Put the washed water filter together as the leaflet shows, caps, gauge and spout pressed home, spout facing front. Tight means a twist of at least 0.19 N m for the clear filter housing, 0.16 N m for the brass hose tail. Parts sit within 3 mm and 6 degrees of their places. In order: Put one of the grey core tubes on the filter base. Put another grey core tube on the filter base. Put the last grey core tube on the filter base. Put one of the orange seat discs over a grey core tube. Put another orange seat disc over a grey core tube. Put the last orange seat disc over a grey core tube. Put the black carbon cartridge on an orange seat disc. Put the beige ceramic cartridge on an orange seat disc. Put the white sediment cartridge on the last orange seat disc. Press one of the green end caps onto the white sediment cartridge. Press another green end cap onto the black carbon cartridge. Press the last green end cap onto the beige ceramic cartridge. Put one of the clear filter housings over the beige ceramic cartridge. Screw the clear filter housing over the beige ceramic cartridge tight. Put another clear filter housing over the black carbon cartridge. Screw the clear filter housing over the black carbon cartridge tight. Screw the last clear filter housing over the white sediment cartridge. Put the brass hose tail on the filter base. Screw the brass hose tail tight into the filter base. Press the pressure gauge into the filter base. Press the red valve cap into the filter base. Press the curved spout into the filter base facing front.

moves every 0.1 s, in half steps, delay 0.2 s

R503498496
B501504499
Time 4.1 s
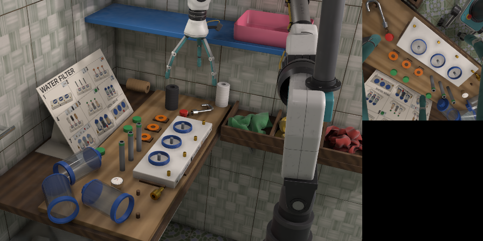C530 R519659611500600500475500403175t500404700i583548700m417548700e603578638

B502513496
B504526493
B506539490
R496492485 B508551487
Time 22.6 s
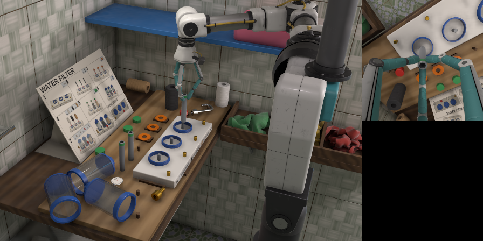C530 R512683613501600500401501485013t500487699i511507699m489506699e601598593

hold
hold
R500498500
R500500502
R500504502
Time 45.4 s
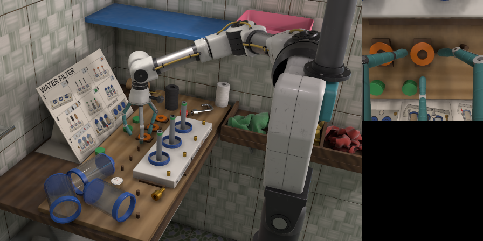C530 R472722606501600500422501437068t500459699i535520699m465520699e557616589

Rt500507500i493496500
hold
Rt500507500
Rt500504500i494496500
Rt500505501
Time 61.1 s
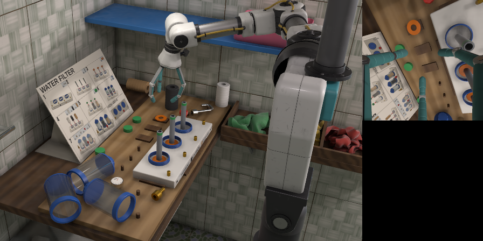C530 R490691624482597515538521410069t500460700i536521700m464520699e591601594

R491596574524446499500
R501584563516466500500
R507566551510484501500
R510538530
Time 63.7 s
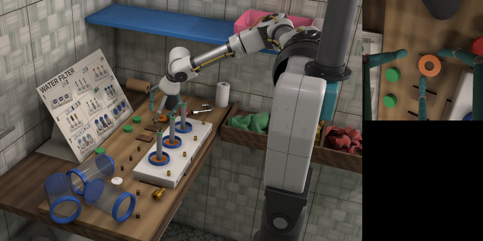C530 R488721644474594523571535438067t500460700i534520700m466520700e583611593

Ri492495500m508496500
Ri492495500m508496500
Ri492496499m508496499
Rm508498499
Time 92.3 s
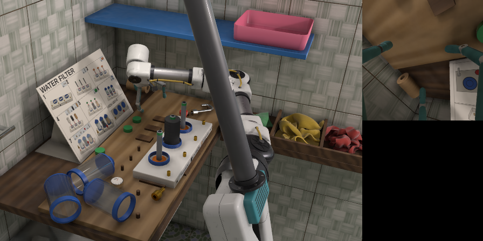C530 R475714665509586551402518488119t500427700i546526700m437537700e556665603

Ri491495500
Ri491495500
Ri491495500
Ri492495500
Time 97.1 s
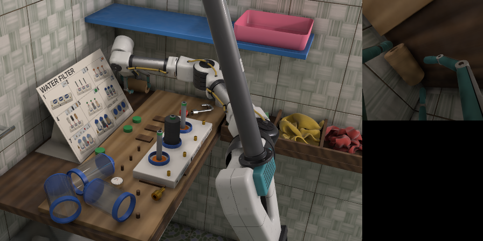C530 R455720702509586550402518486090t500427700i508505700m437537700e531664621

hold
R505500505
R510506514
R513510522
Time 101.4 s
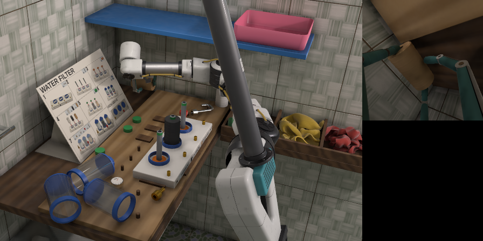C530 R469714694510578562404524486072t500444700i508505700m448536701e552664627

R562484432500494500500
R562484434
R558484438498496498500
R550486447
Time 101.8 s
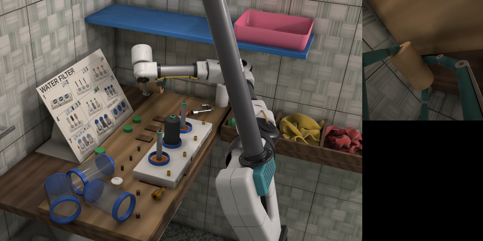C530 R480712683508578562404523483072t500444700i508505700m448536701e566665629

R534490462500498498500
R517494480500498500500
hold
hold
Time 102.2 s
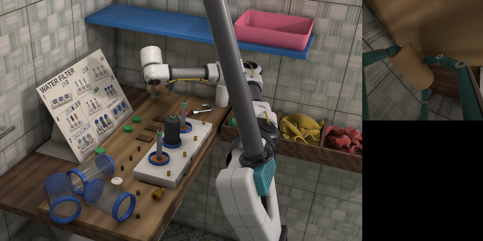C530 R486711676507578562405524482072t500444700i508505700m448536701e572667629

hold
hold
B500503500
B500513500
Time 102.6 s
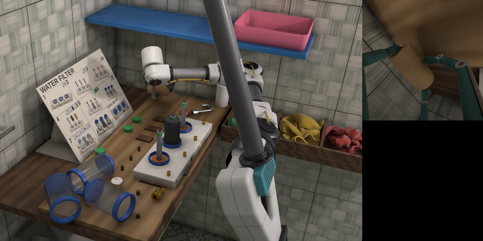C530 R486711676507578562405523481072t500444700i508505700m448536701e572667629

B499527500
B499542500
B499554500
R498488488 B499561500
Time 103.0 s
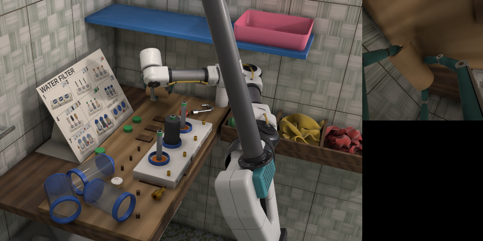C530 R483712668507579561405523481072t500444700i508505700m448536701e569667620

B498562500
B498560500
B498554500
B499545500
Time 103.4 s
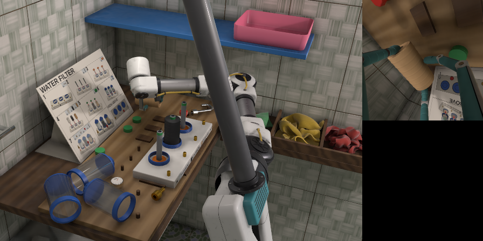C530 R474710642507578562405524481072t500444700i508505700m448536701e560667595

B499533500
B499520500
hold
hold
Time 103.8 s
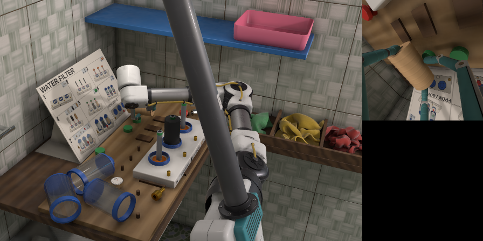C530 R469710628507578562405524481072t500444700i508505700m448536701e556667581

hold
hold
hold
hold
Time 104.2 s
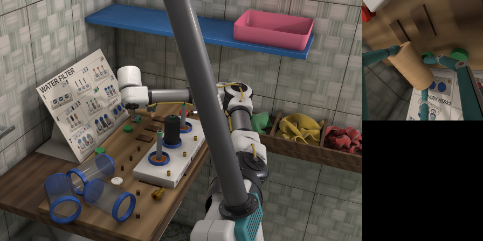C530 R470712630507579561405523481072t500444700i508505700m448536701e556667581

hold
hold
hold
hold
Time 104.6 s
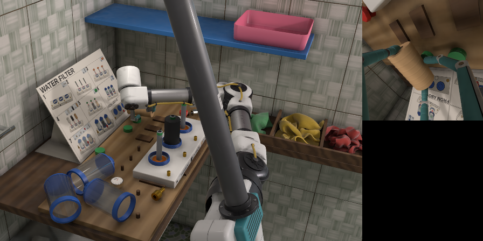C530 R469711628507578562405523481072t500444700i508505700m448536701e555667581

hold
R501496496
hold
R501498496e500492498
Re498486498
Re501482496
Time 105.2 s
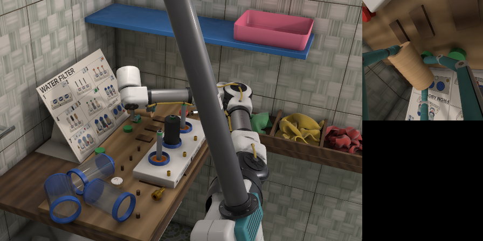C530 R469711628507578562405524481072t500444700i508505700m448536701e555667581

Re496482497
R500498498e499478496
Re501474496
Re501470494
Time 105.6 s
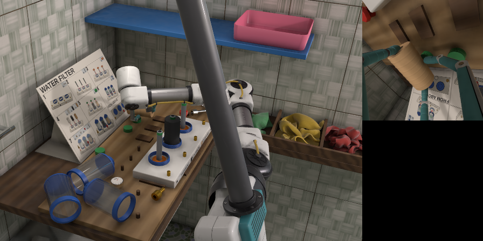C530 R469711628507578562405524481072t500444700i508505700m448536701e556663580

Re499468494
Re497466493
Re497462493
Re497464493
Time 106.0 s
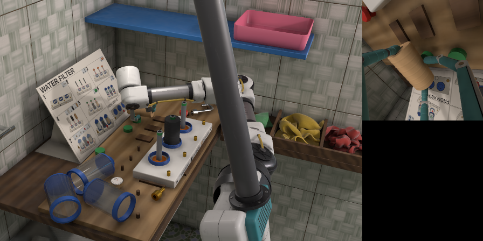C530 R469711628507578562405523481072t500444700i508505700m448536701e556658579

Re495462491
Re495458491
R501496496e494452489
Re494450489
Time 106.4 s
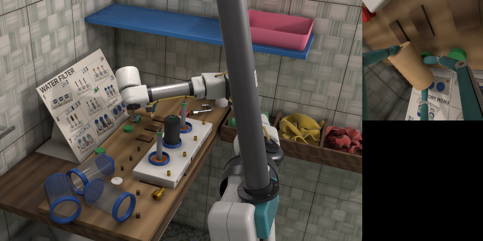C530 R469711628507578562405524481072t500444700i508505700m448536701e556651578

Re491452491
Re493460491
Re493460491
Re491460491
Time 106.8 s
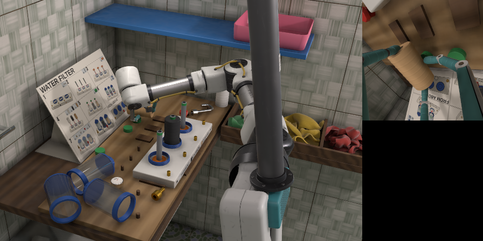C530 R469711628507578562405524481072t500444700i508505700m448536701e555642576

R503494496e491460491
Re489462490
Re487460490
Re487460490
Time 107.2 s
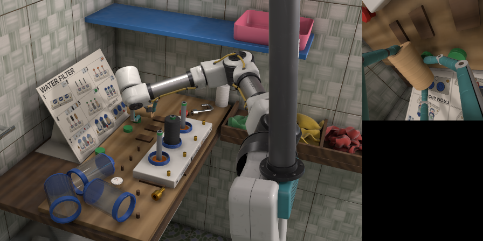C530 R469711628507578562405524481072t500444700i508505700m448536701e554635575

Re487464490
Re485464490
Re485462490
Re485466490
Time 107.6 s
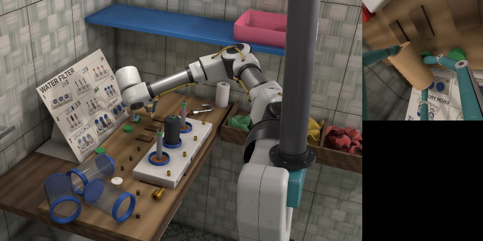C530 R469711628507578562405524481072t500444700i508505700m448536701e552629573

Re485466490
Re485468490
R503494496e483468489
Re483468489
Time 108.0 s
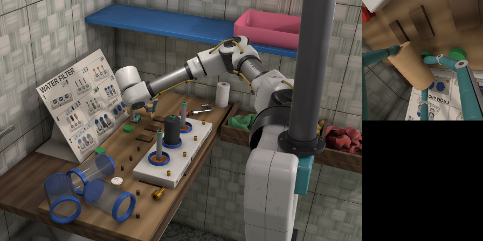C530 R469711628507578562405524481072t500444700i508505700m448536701e550622571

Re483468489
R501494496e481472489
Re483472489
Re483476489
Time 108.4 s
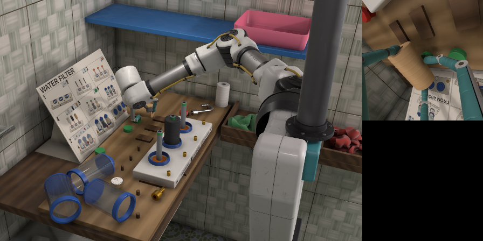C530 R469711628507578562405524481072t500444700i508505700m448536701e547616570

Re483476489
R503494496e483476489
Re481476489
Re483480489
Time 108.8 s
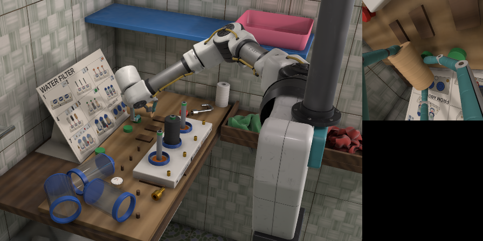C530 R469711628507578562405523481072t500444700i508505700m448536701e545611568

Re487484490
hold
Re491490493
hold
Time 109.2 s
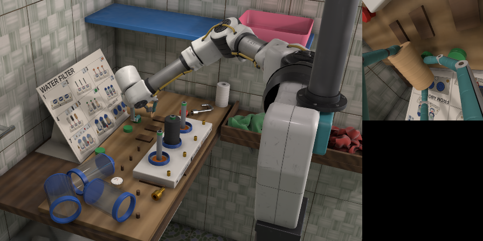C530 R469711628507578562405523481072t500444700i508505700m448536701e543608567

Re491492495
R503492496e493496495
hold
hold
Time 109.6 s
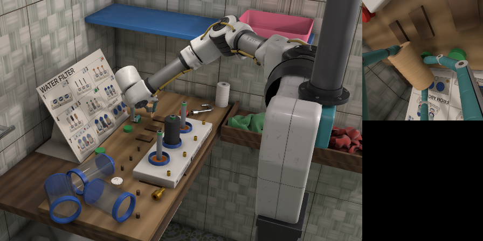C530 R469711628507578562405524481072t500444700i508505700m448536701e542606566

hold
hold
R501494496
R501494492500494500500
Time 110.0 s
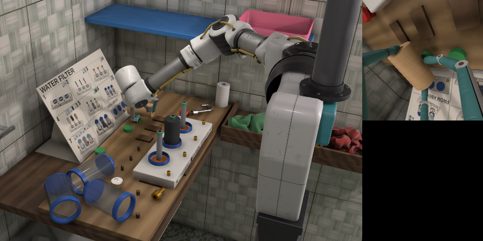C530 R469711628507578562405523481072t500444700i508505700m448536701e542606566

R500494488498488502500e519506507
R499494480496478501500e539508512
R499494476494470501500
R499492467492458501500
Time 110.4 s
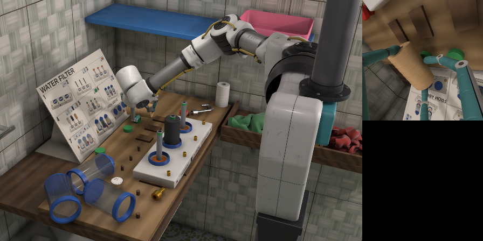C530 R469711627503579561406523475072t500444700i508505700m448536701e545606567

R497490463492450501500
R496490455488442500500
R497492451488436500500
R497492449486432498500
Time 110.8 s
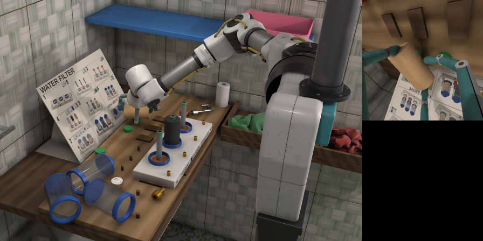C530 R467711621487582555416521450072t500444700i508505700m448536701e556605570

R496492447486430498500
R494492447484428496500
R494494447485428494500
R495496449487426492500
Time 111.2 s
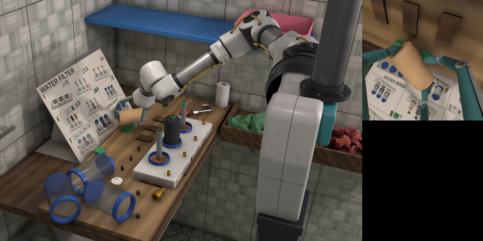C530 R465711611469587539444516419072t500444700i508505700m448536701e567602572

R493496449489428490500
R493500450491432491500
R492502454491438491500
R493506463493446491500
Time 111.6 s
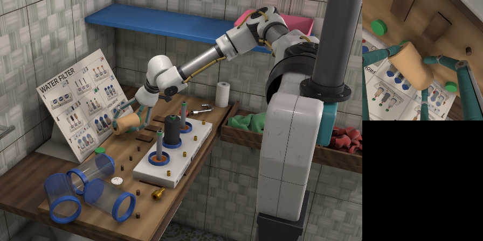C530 R463711602462591517483511402072t500444700i508505700m448536701e570599572

R496508469495456493500
R499508478499468494500
R501506482499478496500
R502502488
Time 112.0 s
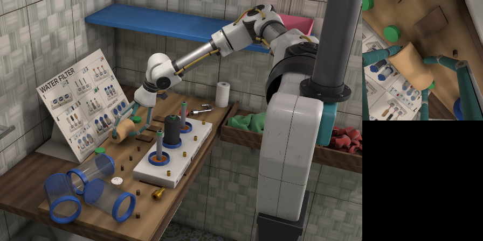C530 R462714596463593503511508401072t500444700i508505700m448536701e566598572

hold
hold
hold
hold
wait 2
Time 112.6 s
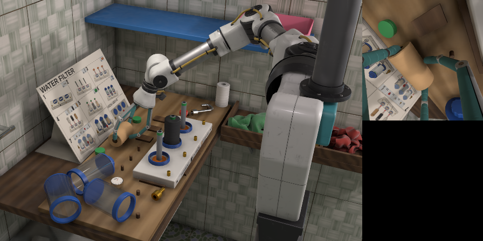C530 R462714594464593501516507402072t500444700i508505700m448536701e565599572

R501494494
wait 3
R503496496
R503500496
R503506496
R501508496
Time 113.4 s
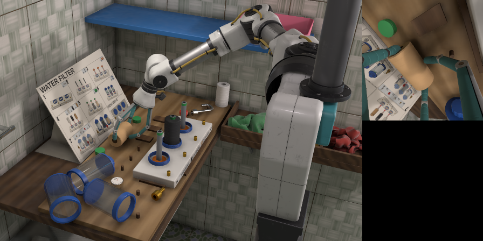C530 R462714594464593501516507402072t500444700i508505700m448536701e565599572

R501510496
R501508496
R502506498
hold
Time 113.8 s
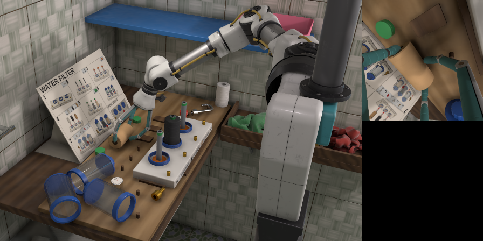C530 R462717594464593501516507402072t500444700i508505700m448536701e564600572

hold
hold
Rt500486500m491505500
Rt500481499m489506500
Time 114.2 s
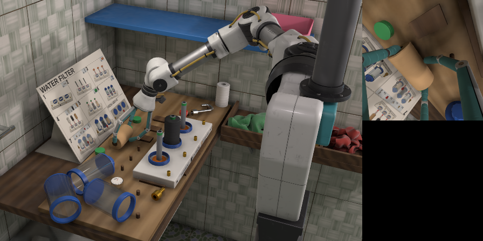C530 R462718594464593501516507402072t500444700i508505700m448536701e564600571

Rt500481498m487508498
R501498496t500490499m495502499
Rt500501500m500496499
Rt500504501m503494500
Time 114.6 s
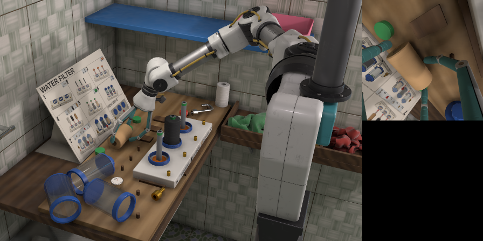C530 R462717594464593501516507402095t500424699i508505700m435543700e564600572

hold
Rt500502500m501498500
hold
Rm500499500
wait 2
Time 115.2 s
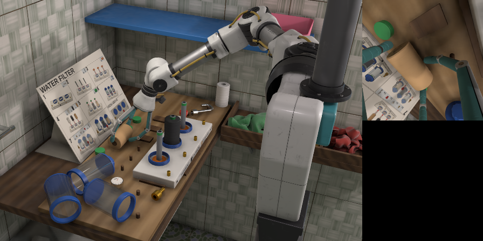C530 R462718594464593501516507402088t500429700i508505700m438536699e563600571

R509470495
R517444496
R524422501
R523424505
R510446499
R495474491
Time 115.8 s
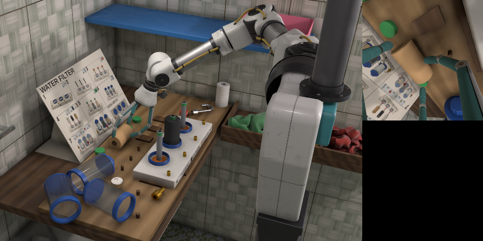C530 R465709595464593502516508402088t500429700i508505700m438536699e571597572

R490490488
hold
hold
hold
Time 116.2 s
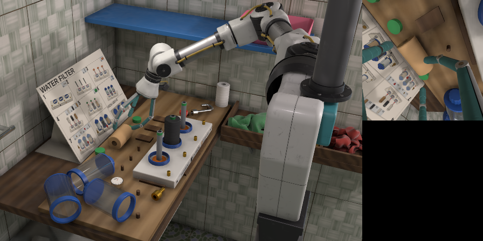C530 R464705594464593501516508402088t500428700i508505700m438536699e571596572

R497496495505504497500t500503500i525514500m502498500
R491492493509510491500t500508500i532518500m507496500
R483488489517520482500t500512500m510494500
R475484488524528477500t500512500m511494500
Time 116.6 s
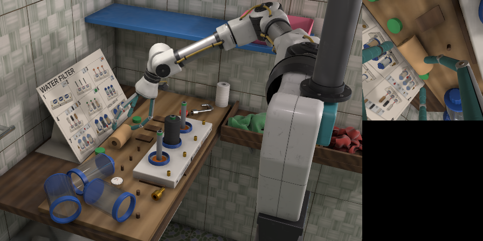C530 R464705594465594503515508401096t500430699i520512700m439535699e570596572

R470484485528532474500t500512500m510494500e419504490
R468484485532534474500t500512500m510494500e403502486
R466484483534536475500t500504500i499500500m503498500e390502478
R466484483536538475500t500507499i490494498m509495499
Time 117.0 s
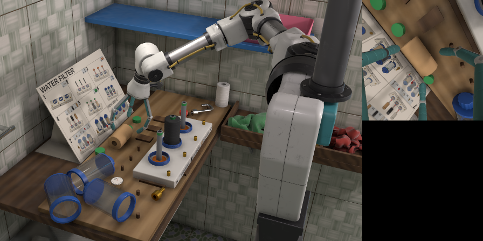C530 R461703594479596519501520402089t500446700i539523700m452527699e558596571

R464486481538538475500t500502500i500500499m502499500
R467492479538536477500t500504500i503501500m504498500
R469496479539534479500i506503501
R471502478537532481500
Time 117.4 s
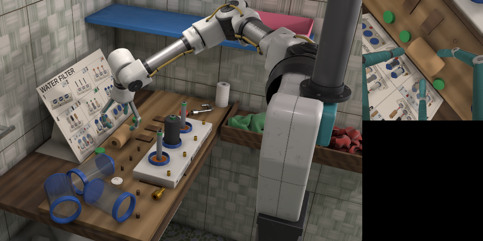C530 R456701593500591541485541410077t500453699i535520699m459524699e537596565

R477506480533526485500
R484508484526520490500
R494506489
hold
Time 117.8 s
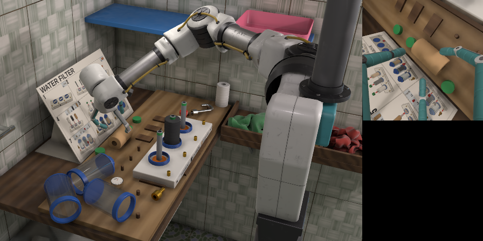C530 R452701591518580557475560424078t500455699i539522699m460523699e519600555

R503500496502502498500
hold
R501498496
hold
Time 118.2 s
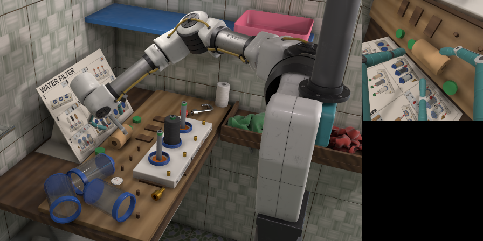C530 R452701590522577560474564428078t500455699i539522699m460523699e517601553

R500504498
R502518500
R502536500
R502550498
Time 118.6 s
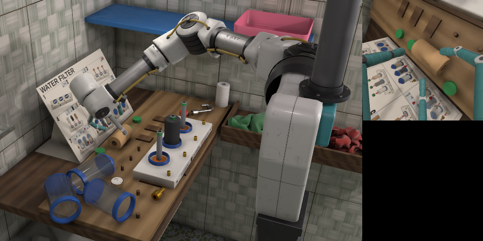C530 R452703590522577560474564428078t500455699i539522699m460523699e517602553

R502554498
R502550498
R502536498
R503518496
